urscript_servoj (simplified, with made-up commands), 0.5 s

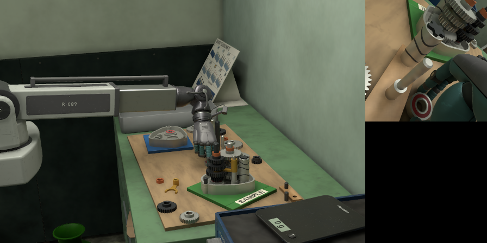R joints -10 84 179 -35 -94 107, 698 4 26, 0 1 -100, -10 -99 -1, 33, tips 15 19 122, 24 68 123, 7 68 122, -8 30 71, -16 30 62. Torso joints 680. Base. Camera 305 -1556 695, 18 93 -31, 98 -20 -4
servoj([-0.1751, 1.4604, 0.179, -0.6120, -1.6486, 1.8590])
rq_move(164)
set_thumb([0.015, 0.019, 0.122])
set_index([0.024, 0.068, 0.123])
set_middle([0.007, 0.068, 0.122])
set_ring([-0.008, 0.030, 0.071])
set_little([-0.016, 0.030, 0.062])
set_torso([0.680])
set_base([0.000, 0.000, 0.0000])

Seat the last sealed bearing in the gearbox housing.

servoj([-0.2214, 1.5210, 0.167, -0.6156, -1.6998, 1.8261])
rq_move(207)
set_thumb([0.016, 0.032, 0.120])
set_index([0.023, 0.061, 0.122])
set_middle([0.007, 0.063, 0.121])
set_ring([-0.008, 0.029, 0.065])
set_little([-0.016, 0.030, 0.059])
